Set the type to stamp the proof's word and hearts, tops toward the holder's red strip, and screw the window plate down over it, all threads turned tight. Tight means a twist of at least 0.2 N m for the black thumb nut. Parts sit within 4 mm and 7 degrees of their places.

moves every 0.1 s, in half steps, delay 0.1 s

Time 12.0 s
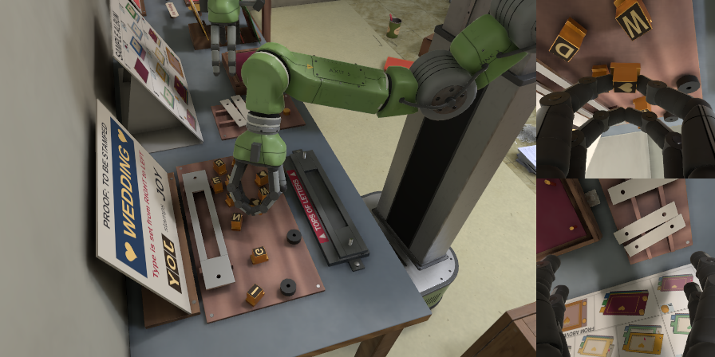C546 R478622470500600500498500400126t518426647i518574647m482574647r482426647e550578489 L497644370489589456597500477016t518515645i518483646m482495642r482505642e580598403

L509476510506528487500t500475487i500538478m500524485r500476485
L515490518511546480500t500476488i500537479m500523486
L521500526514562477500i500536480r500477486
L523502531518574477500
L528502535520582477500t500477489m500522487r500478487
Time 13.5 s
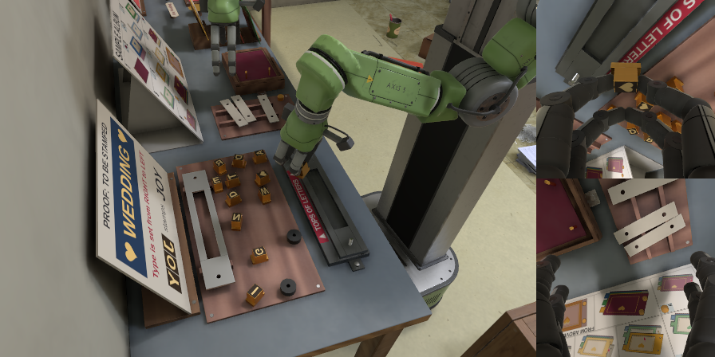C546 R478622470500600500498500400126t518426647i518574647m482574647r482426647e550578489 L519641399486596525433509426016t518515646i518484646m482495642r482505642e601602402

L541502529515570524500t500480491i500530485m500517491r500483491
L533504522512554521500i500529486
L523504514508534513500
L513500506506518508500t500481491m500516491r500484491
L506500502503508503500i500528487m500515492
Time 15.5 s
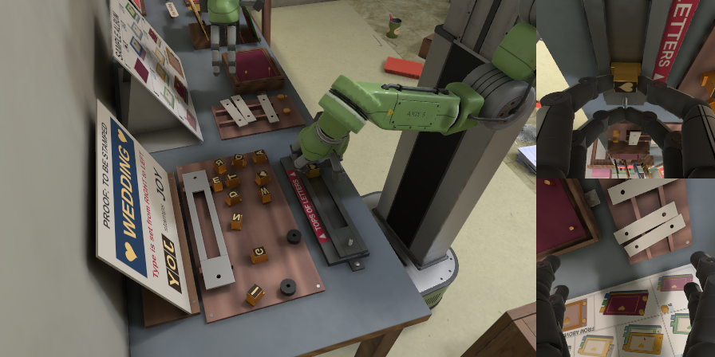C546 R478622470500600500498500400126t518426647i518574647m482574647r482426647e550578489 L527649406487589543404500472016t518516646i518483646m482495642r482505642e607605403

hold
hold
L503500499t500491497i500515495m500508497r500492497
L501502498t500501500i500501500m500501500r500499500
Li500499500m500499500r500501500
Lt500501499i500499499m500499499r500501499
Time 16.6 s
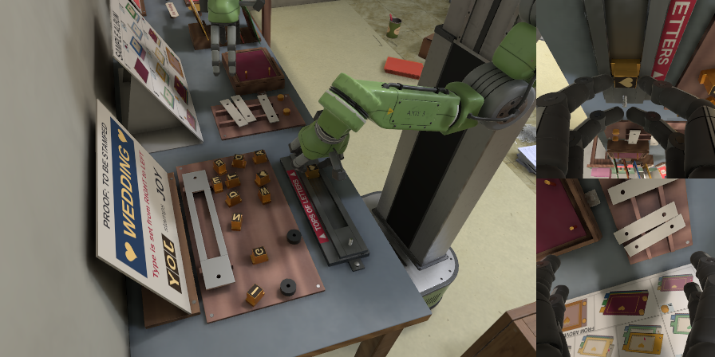C546 R478622470500600500498500400126t518426647i518574647m482574647r482426647e550578489 L527647406487589543404500471027t518521646i518478646m482489643r482511643e607604403

L489468494496480494500m500491503r500509503
L475476487492462493500t500500501m500493503r500507503
L464488481489442490500
L454494474487424489500m500497501r500503501
L450498468486414491500
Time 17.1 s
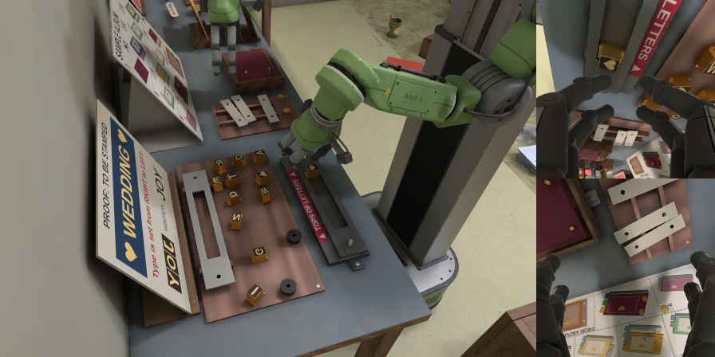C546 R478622470500600500498500400126t518426647i518574647m482574647r482426647e550578489 L519642401479594528426503433028t518521647i518478646m482479646r482521646e604603402

L450498466488410498500
L453500465492410504500
L453500463494410511500
L456502462495410515500
L463506466498420518500
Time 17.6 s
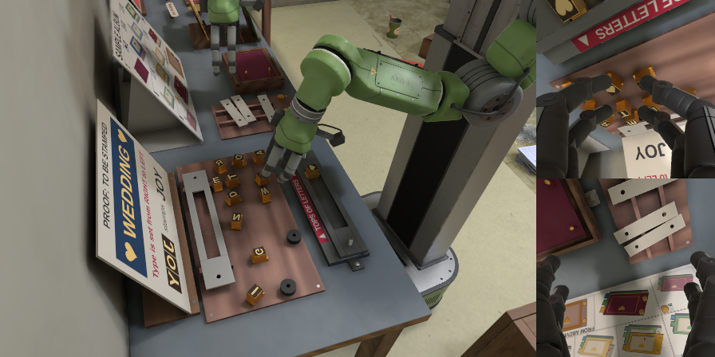C546 R478622470500600500498500400126t518426647i518574647m482574647r482426647e550578489 L505642390465593497501497400028t518521647i518478646m482478646r482522647e601603403

L471510473500432519500
L481508481501452515500
L489506488501470511500
L498504493500486506500
hold
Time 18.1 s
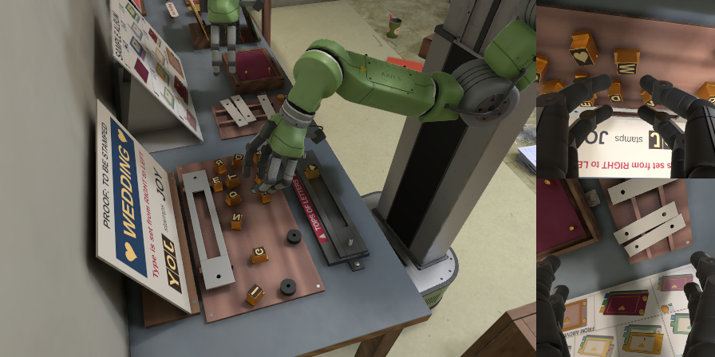C546 R478622470500600500498500400126t518426647i518574647m482574647r482426647e550578489 L499644385458589482540500408028t518521647i518478646m482478646r482522647e601603403

hold
hold
L500514500
L499530497
L499532496
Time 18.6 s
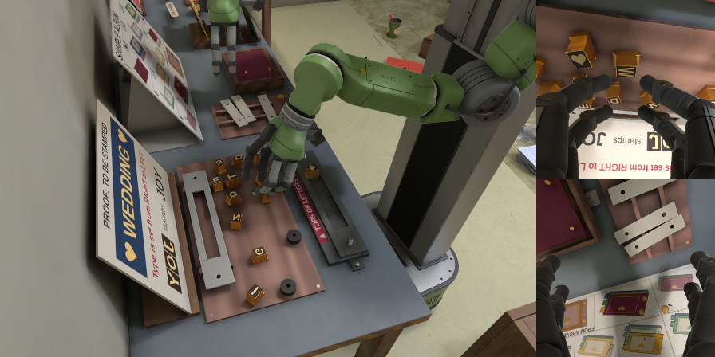C546 R478622470500600500498500400126t518426647i518574647m482574647r482426647e550578489 L499648385458589482540500408028t518521647i518478646m482478646r482522647e601604403

L503526499
L502516501
L502504501
hold
Li500499501
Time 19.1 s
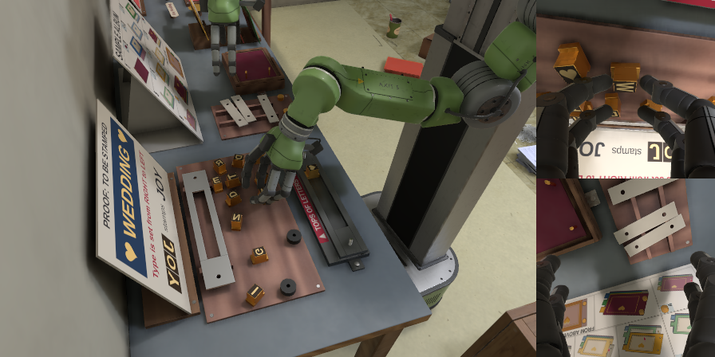C546 R478622470500600500498500400126t518426647i518574647m482574647r482426647e550578489 L499651385458589482540500408027t518521647i518479646m482478646r482522647e602604403

Lt500497500i500501501m500502500r500497500
Lt500494500i500504500m500505500r500495500
Li500505500
Lt500496500i500505500m500505500r500495500
Lt500493497i500509497m500508497r500492497
Lt500481491i500526487m500525488r500475488
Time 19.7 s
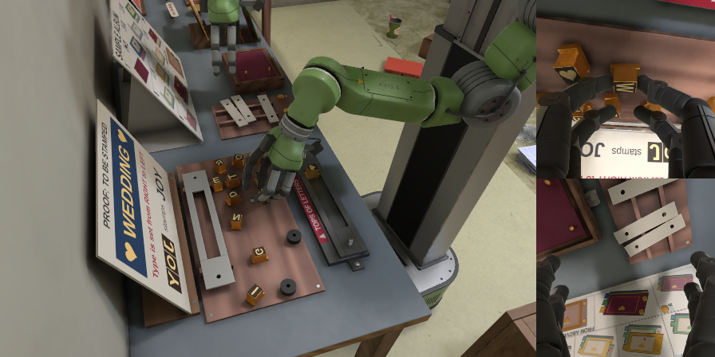C546 R478622470500600500498500400126t518426647i518574647m482574647r482426647e550578489 L499651385458589482540500408020t518517647i518481647m482484646r482516646e602604403

Lt500474486i500535480m500532481r500468481
Lt500481491i500527487m500516491r500484491
L502494501t500488495i500517493m500504498r500495498
L502486501t500490496i500515494m500502499r500498499
L502476501t500490496m500502499
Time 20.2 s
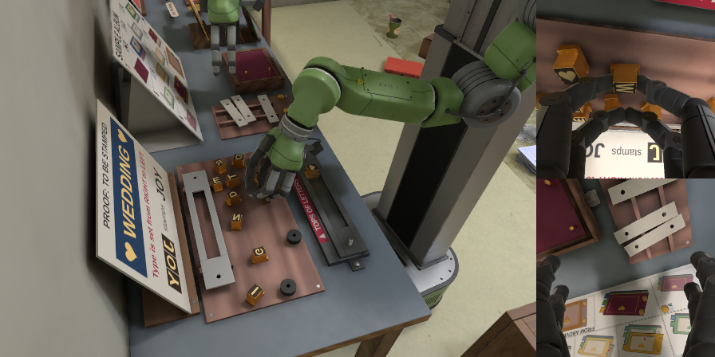C546 R478622470500600500498500400126t518426647i518574647m482574647r482426647e550578489 L499651385458589482540500408017t518515646i518482646m482494642r482506642e602604403

L502462501m500503499r500497499
L502454501t500489495i500517493m500505498r500495498
L506458502499508496500t500486494i500521491m500509496r500491496
L511468506501520492500t500483492i500524489m500512494r500488494
L521484512500540487500t500481491i500527487m500514492r500486492
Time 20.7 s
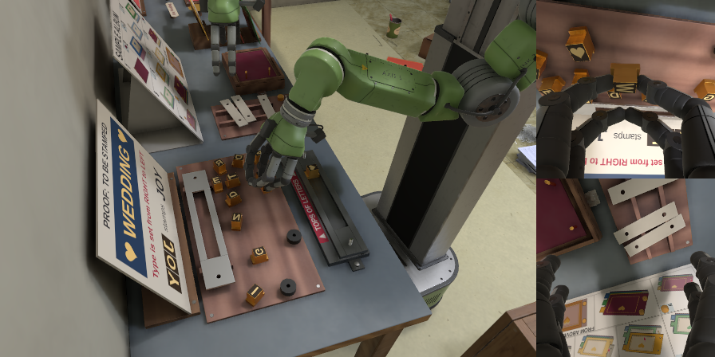C546 R478622470500600500498500400126t518426647i518574647m482574647r482426647e550578489 L500641385459590484535499406017t518515646i518483646m482494642r482506642e600603403

L533496520499558485500t500479490i500529485m500517491r500483491
L542500525499574483500t500478489i500532483m500519489r500481489
L550500528501586484500e508504496
L554500529504590489500m500518490e510504497
L556500528508590494500r500482490e511502498
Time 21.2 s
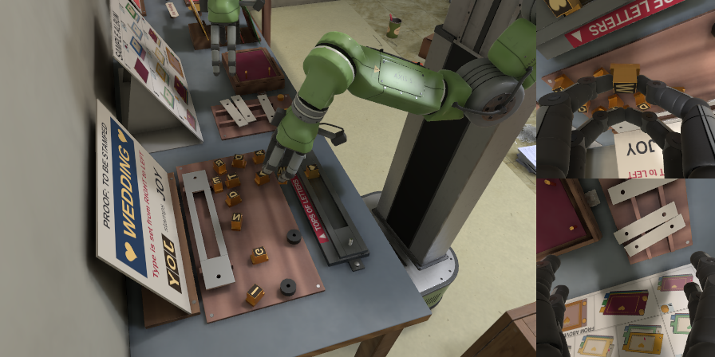C546 R478622470500600500498500400126t518426647i518574647m482574647r482426647e550578489 L510641392469595507472498404016t518515646i518483646m482495641r482505642e603603402

L559500526511590499500e513500498
L559502524513590505500e513500500
L554502522514582509500e513500500
L549504519513568511500e508500501
L536504512511548510500e506502500
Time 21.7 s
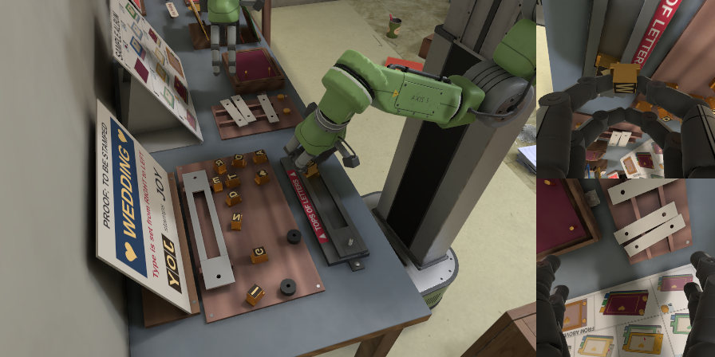C546 R478622470500600500498500400126t518426647i518574647m482574647r482426647e550578489 L525641400483591537412502453016t518515646i518483646m482495641r482505642e606603403

L523504506508530507500
hold
L504500501
hold
hold
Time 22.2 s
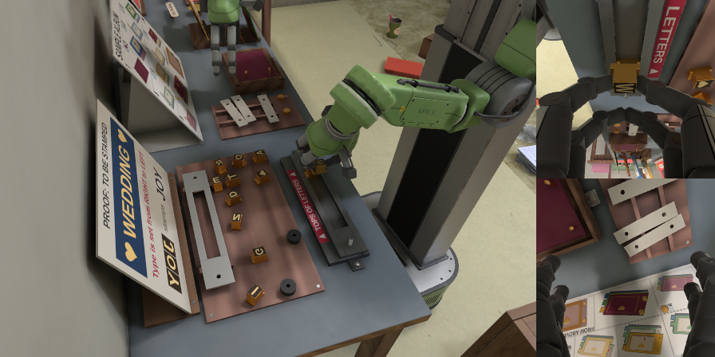C546 R478622470500600500498500400126t518426647i518574647m482574647r482426647e550578489 L529642401486589544404500471016t518515646i518483646m482495641r482505642e607603403

L497514501500502500500
L495528502
L495528502
L499520504
L501514503
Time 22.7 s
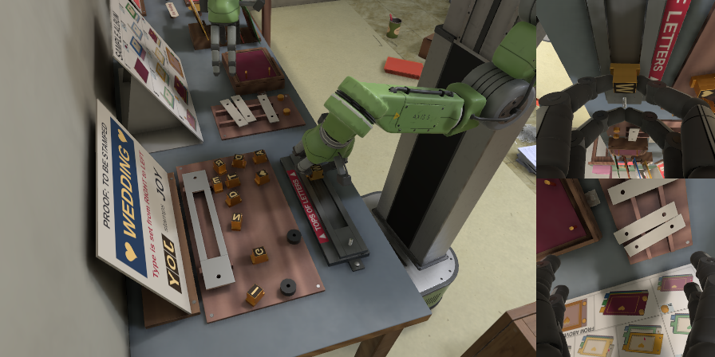C546 R478622470500600500498500400126t518426647i518574647m482574647r482426647e550578489 L528647402487589544404500472016t518515646i518483646m482495641r482505642e607604403

L501510503
L501506503
L504502501
L504502501
L502504501
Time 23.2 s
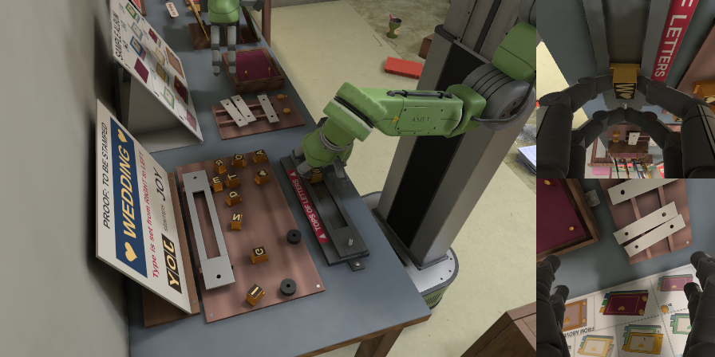C546 R478622470500600500498500400126t518426647i518574647m482574647r482426647e550578489 L528649402487589544404500471016t518515646i518483646m482495641r482505642e607605403

hold
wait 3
L502500501t500489495i500517493m500510495r500490495
Lt500499500i500501500m500501500r500499500
Lt500501500i500499500m500499500r500501500
Lt500501500i500499500m500499500r500501500
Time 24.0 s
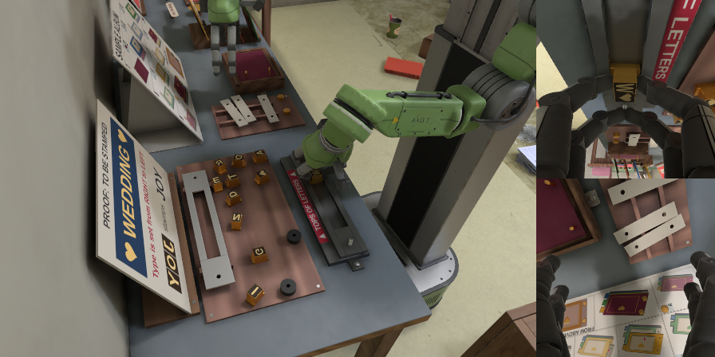C546 R478622470500600500498500400126t518426647i518574647m482574647r482426647e550578489 L528650402487589544404500471020t518517646i518481646m482493642r482507642e607605403

Lt500502500i500499500m500498500r500502500
L502498501t500502500i500498500m500498500r500502500
L502486501t500506500i500494500m500490502r500511502
L500472500m500488503r500513503
L490466499497492497500t500504500i500497500m500488503r500512503
L477468500494480494500i500500501m500492502r500508502
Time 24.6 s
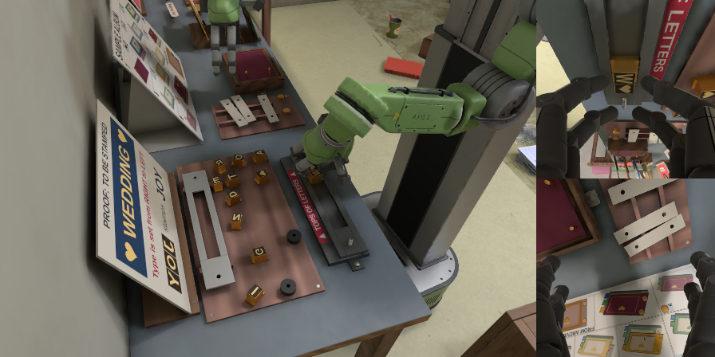C546 R478622470500600500498500400126t518426647i518574647m482574647r482426647e550578489 L527645402486589543405500469032t518523646i518475646m482481645r482519645e606604402

L454476497491460490500t500501500i500501500
L432486496489442490500m500497501r500503501
L411494493488426492500
L402498490487416494500
L401500487488410498500
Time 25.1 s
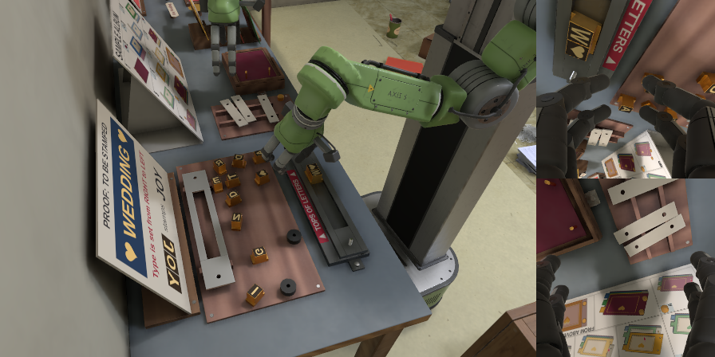C546 R478622470500600500498500400126t518426647i518574647m482574647r482426647e550578489 L507642399476594523437503423032t518524646i518476646m482476646r482524646e595602401

L403498486490408503500
L406500485495410509500
L410502486497412516500
L420506486498420518500
L432508488500432519500
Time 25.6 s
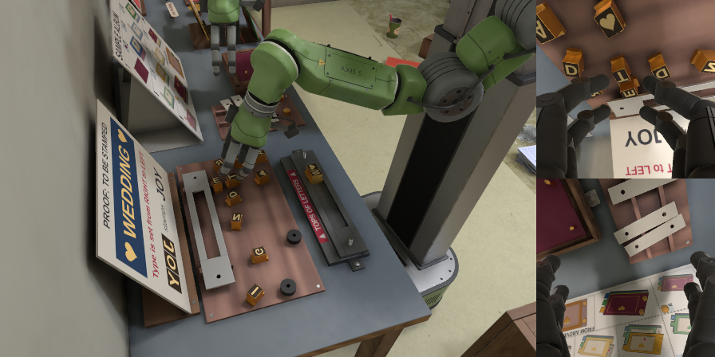C546 R478622470500600500498500400126t518426647i518574647m482574647r482426647e550578489 L481643394463592493513498401032t518524646i518476646m482476646r482524647e581599403

L455508491501452517500
L474506495500470513500
L491504497500486506500
hold
L503498499
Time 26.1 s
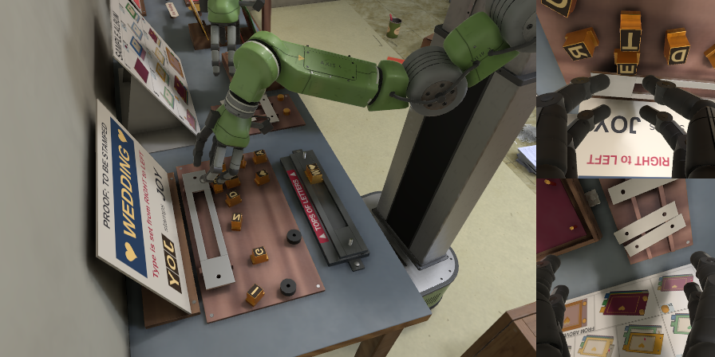C546 R478622470500600500498500400126t518426647i518574647m482574647r482426647e551578489 L474644393458589483538500408032t518524646i518476646m482476646r482524647e577598404

hold
L502500501
L501514498500498500500
L499528496
L501532496
L503528499
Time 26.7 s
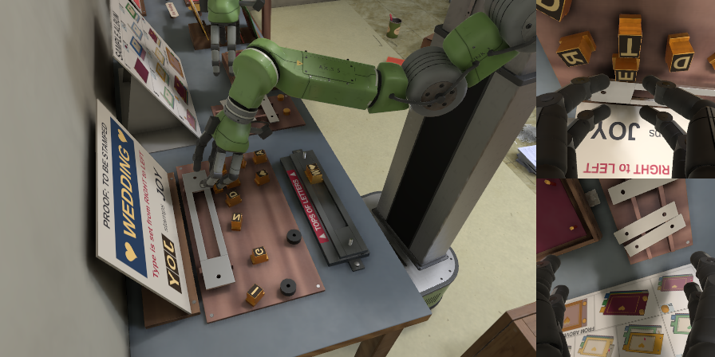C546 R478622470500600500498500400126t518426647i518574647m482574647r482426647e550578489 L473649392458589482539500408032t518524646i518476646m482476646r482524647e577598404

L502514501
hold
hold
Lt500498500i500502500m500502500r500497500
Lt500492500i500508500m500508500r500495500
L503500499t500495500i500505500m500509500
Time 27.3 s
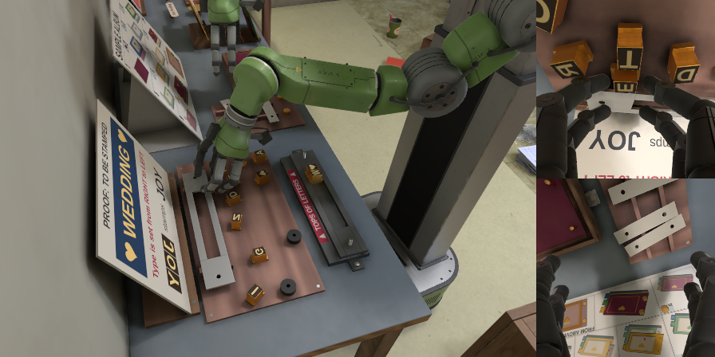C546 R478622470500600500498500400126t518426647i518574647m482574647r482426647e550578489 L473651392458589482539500408027t518521646i518478646m482478646r482522647e577598404

Lt500495500i500505500m500505500r500495500
Lt500496500i500505500m500504500r500495500
Lt500498500i500501500m500501500r500498500
Lt500488495i500519493m500518493r500483493
Lt500476487i500535480m500533481r500468481
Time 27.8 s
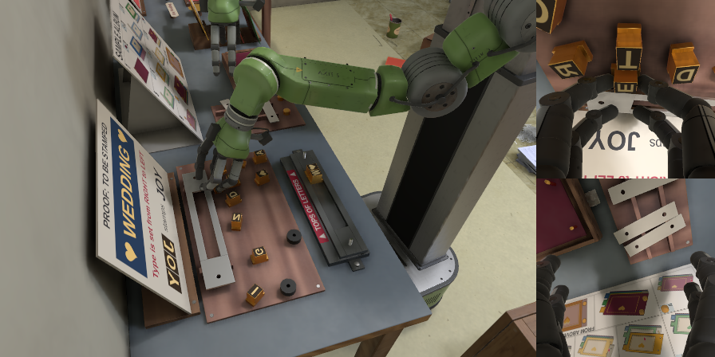C546 R478622470500600500498500400126t518426647i518574647m482574647r482426647e550578489 L473651392458589482539500408020t518517647i518482647m482485646r482516646e577598404

Lt500471484i500541474m500536476r500464477
L502496501t500474486i500537478m500525484r500476485
L502494501t500474487i500537479m500524485r500476486
L502486501t500475488i500536480m500523486r500477487
L503476499t500476488
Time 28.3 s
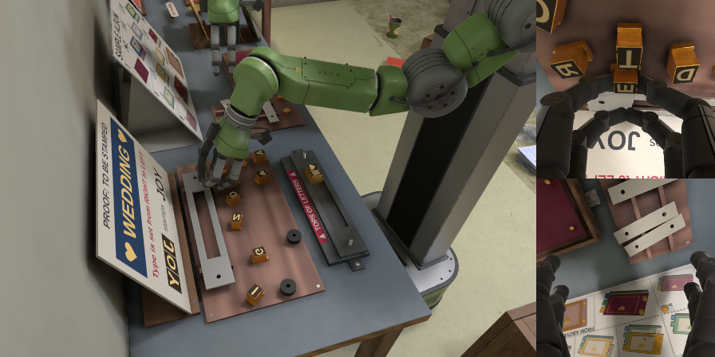C546 R478622470500600500498500400126t518426647i518574647m482574647r482426647e550578489 L473650392458589482539500408016t519515646i518484646m482496642r482506642e577598404

L503462499i500535481m500522487r500478487
L504454499500502500500t500477489i500533482m500521488r500479488
L512458502499508497500t500478490i500533483m500520489r500480489
L523468501500520494500i500532484r500481490
L544484502498540487500t500479490i500531484m500519489
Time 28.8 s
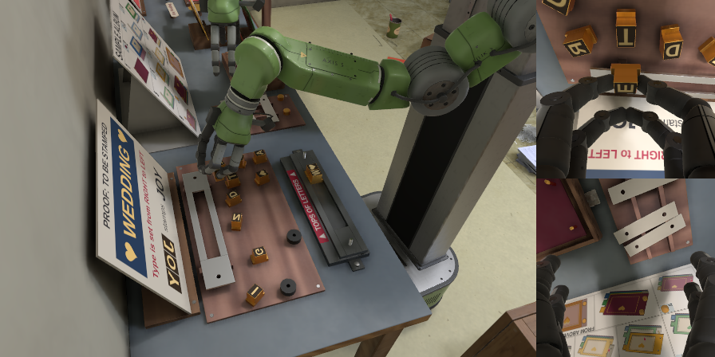C546 R478622470501600500498500400126t518426647i518574647m482574647r482426647e550578489 L475641392459590484535499406016t519515646i518484646m482496642r482506642e577597404

L564496503499558483500i500530485m500518490r500482491
L585500506499572483500t500481491i500529486m500516491r500483491
Re498498499 L597502506501584485500t500481492i500528487m500516492r500484492e551520488
L604502506504590489500t500482492i500527487m500515492r500485492
L606500506506590494500
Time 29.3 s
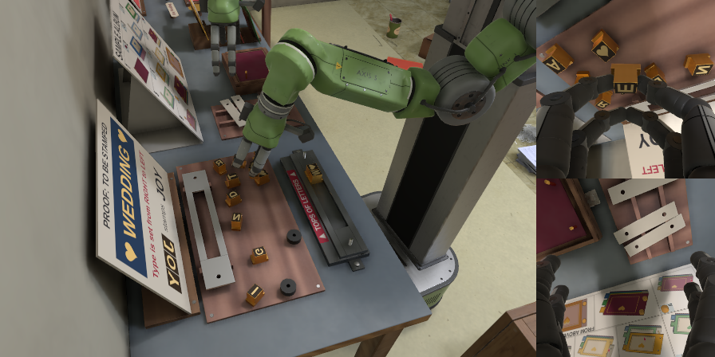C546 R478622470501600500498500400126t518426647i518574647m482574647r482426647e551578489 L499641395470595510464499407016t519516646i518483646m482496643r482506643e591602401

L608500505511590499500t500483493i500525489m500514493r500487494
L608504505513590505500m500513493
L599504502512580508500t500484493i500524489r500488494
L587504500511568510500m500512494
L561504500510550508500t500485494i500523490m500511495r500489495
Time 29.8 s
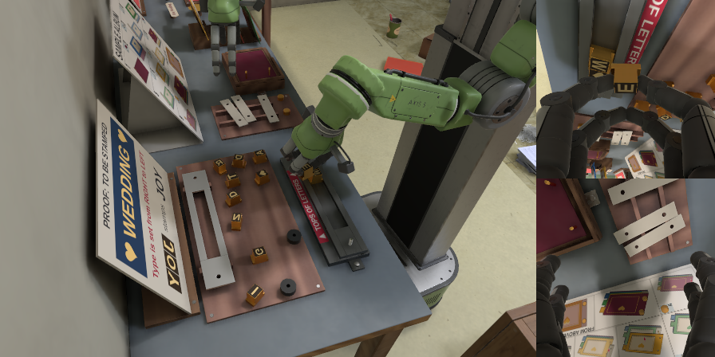C546 R478622470500600500498500400126t518426647i518574647m482574647r482426647e550578489 L525641397482591538410501457017t519516646i518483646m482496643r482507643e605603402

L538504500507530504500
L519502500504514501500i500522491r500490495
hold
Lt500486494i500521491m500510495
Li500520491m500509495r500491496
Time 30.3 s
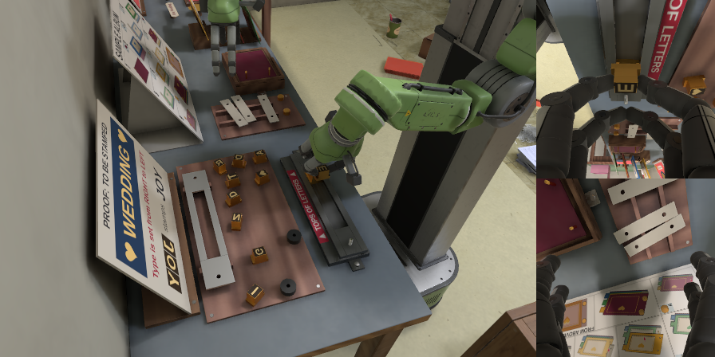C546 R478622470500600500498500400126t518426647i518574647m482574647r482426647e550578489 L530642397486589543405500470017t519516646i518483646m482495643r482507643e607603402

L502502501t500487495i500520492m500508496r500492496
L499514502500504500500
L496526501500506500500
L497526503
L499520504i500519492
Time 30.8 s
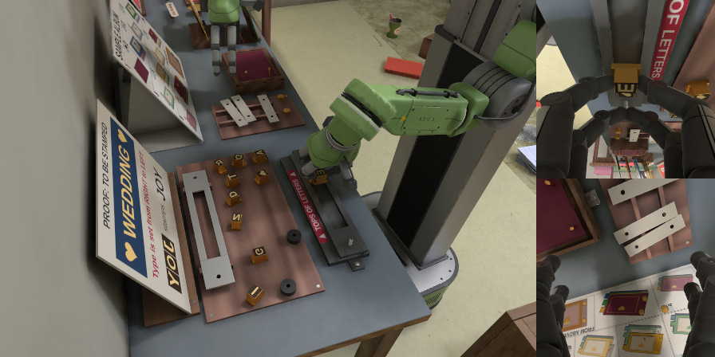C546 R478622470500600500498500400126t518426647i518574647m482574647r482426647e550578489 L530646397488589544404500472017t519516647i518483646m482495643r482507643e606604402

L499514504
L499510502r500493497
L503506503
L505504504
L503504503
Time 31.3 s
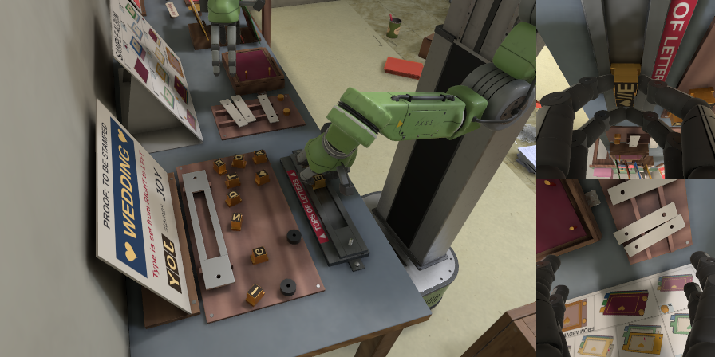C546 R478622469500600500498500400126t518426647i518574647m482574647r482426647e550578489 L530649398488589543404500472017t519516647i518483646m482495643r482507643e607604402

hold
L499502502
Lt500488495i500518493m500507497
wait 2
Lt500494498i500509497m500504499r500496499
L502500501t499500500i500501500m500501500r500499500
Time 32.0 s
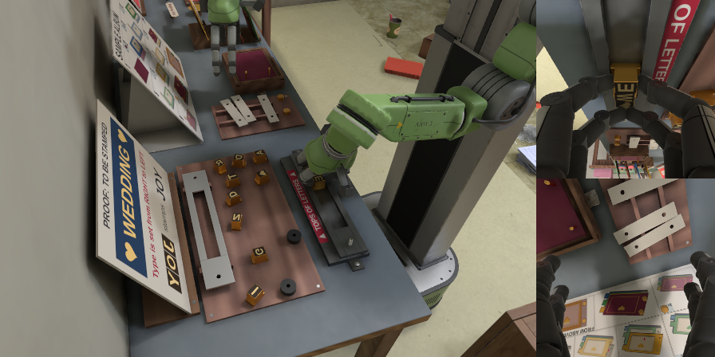C546 R478622469500600500498500400126t518426647i518574647m482574647r482426647e550578489 L529650398487589543404500472017t519516646i518483646m482495643r482507643e607604402

Lt500501500i500499500m500499500r500501500
Lt500502500i500499500m500499500r500502500
Lt500502500i500498500m500498500
L501498503t500503500i500497500m500497500r500503500
L502486501t500507500i500492500m500487501r500510501
L500474500i500494500m500486502r500512502
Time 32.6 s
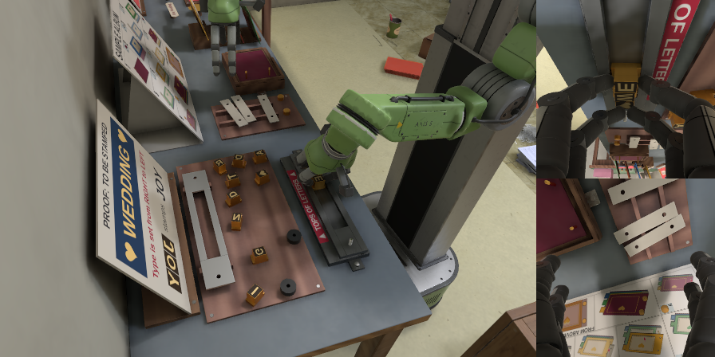C546 R478622470500600500498500400126t518426647i518574647m482574647r482426647e550578489 L529650398488589543404500472025t519520647i518480647m482492644r482510644e607604402

L492466499502498501500t500503500i500497500m500488502r500511502
L478466497500496500500m500493502
L455474489500492500500i500501500m500496501r500504501
L432484483500486500500
L414492479500482500500
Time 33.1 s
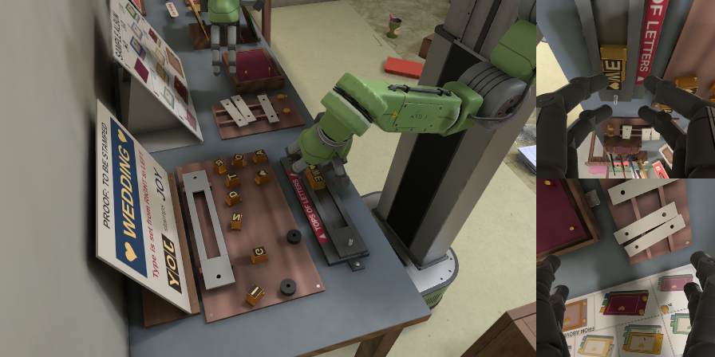C546 R479622470500600500498500400126t518426647i518574647m482574647r482426647e550578489 L522642396486589543405500468034t519525647i518475647m482477646r482523646e598602399

L404498478499482502500m500499500
L400502477497480501500
L400504477497480501500
L410506480499482502500
L424508482499484502500
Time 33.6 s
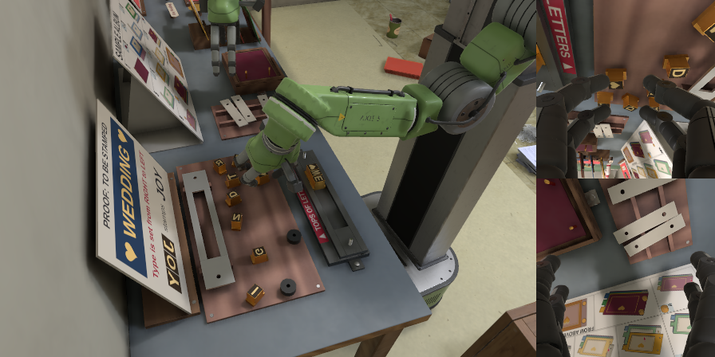C546 R478622470500600500498500400126t518426647i518574647m482574647r482426647e551578489 L495643390479589540412501452033t519525647i518476647m482476647r482524646e578597392

L448506486499488502500
L469504492499492504500
L489504496
L498500499
hold
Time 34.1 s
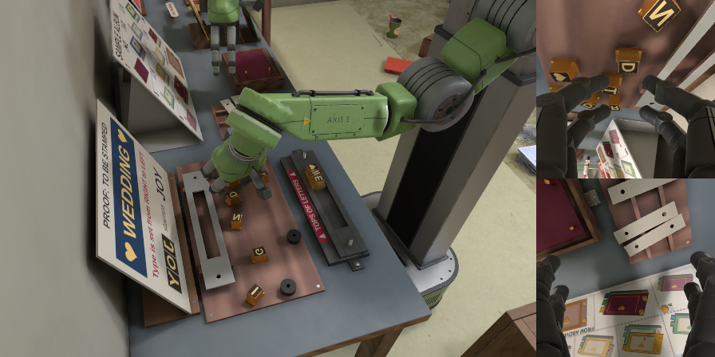C546 R478622470500600500498500400126t518426647i518574647m482574647r482426647e551578489 L484644387475589538416500446033t519525647i518476647m482476647r482524646e572595390

hold
L502516501
L501532498
L501534498
L501526498
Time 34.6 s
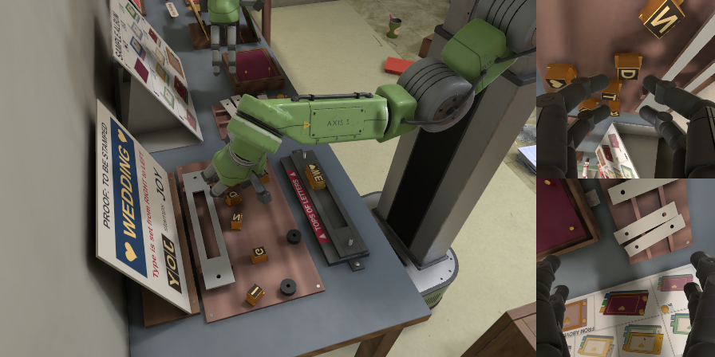C546 R478622470500600500498500400126t518426647i518574647m482574647r482426647e551578489 L484648387475589538416500446033t519525647i518476647m482476647r482524646e572595390

L502514501
hold
hold
hold
hold
